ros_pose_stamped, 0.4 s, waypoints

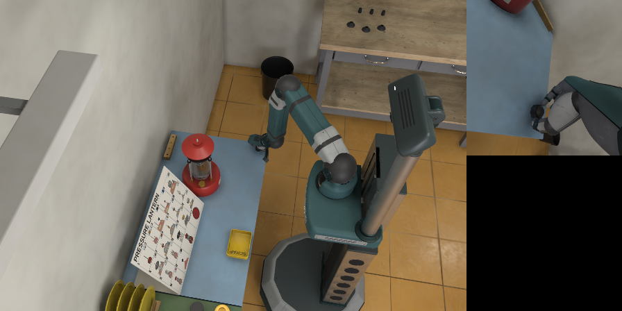R 376 -375 20, -15 -31 -94, 91 -42 0, 19, tips 15 23 124, 15 71 125, 6 43 73. Base. Camera 280 920 1763, 10 -57 -81, -99 -16 0
pose: {position: {x: 0.3762, y: -0.3745, z: 0.0203}, orientation: {x: 0.829, y: 0.532, z: -0.148, w: 0.094}}
gripper: {position: 0.0191}
thumb: {thumb_x: 0.0154, thumb_y: 0.0231, thumb_z: 0.1237}
index: {index_x: 0.0153, index_y: 0.0710, index_z: 0.1246}
middle: {middle_x: 0.0062, middle_y: 0.0433, middle_z: 0.0729}
base: {forward: 0.0000, left: 0.0000, turn_left: 0.000}

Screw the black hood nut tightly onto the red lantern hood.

pose: {position: {x: 0.3763, y: -0.3746, z: 0.0162}, orientation: {x: 0.828, y: 0.533, z: -0.146, w: 0.095}}
gripper: {position: 0.0218}
thumb: {thumb_x: 0.0154, thumb_y: 0.0211, thumb_z: 0.1247}
index: {index_x: 0.0153, index_y: 0.0730, index_z: 0.1256}
middle: {middle_x: 0.0062, middle_y: 0.0433, middle_z: 0.0739}
base: {forward: -0.0001, left: 0.0000, turn_left: 0.000}
